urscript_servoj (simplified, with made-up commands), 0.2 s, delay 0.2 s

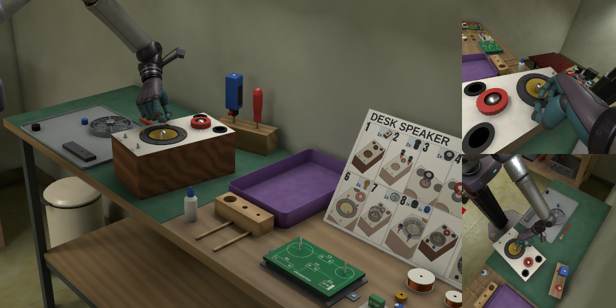R joints -3 71 -8 69 143 -76 -7, 553 -178 142, 9 -44 -89, -83 -53 17, 5, tips 18 33 106, 18 61 108, 7 44 74, -10 40 66, -21 39 60. Torso joints 886. Base. Camera -424 -1495 821, 62 66 -43, 73 -68 1
servoj([-0.0547, 1.2306, -0.1430, 1.2055, 2.4998, -1.3213, -0.1158])
rq_move(242)
set_thumb([0.018, 0.033, 0.106])
set_index([0.018, 0.061, 0.108])
set_middle([0.007, 0.044, 0.074])
set_ring([-0.010, 0.040, 0.066])
set_little([-0.021, 0.039, 0.060])
set_torso([0.886])
set_base([0.000, 0.000, 0.0000])

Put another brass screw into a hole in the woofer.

servoj([-0.0518, 1.2517, -0.1412, 1.1992, 2.4968, -1.3094, -0.1065])
rq_move(241)
set_thumb([0.018, 0.032, 0.106])
set_ring([-0.010, 0.041, 0.066])
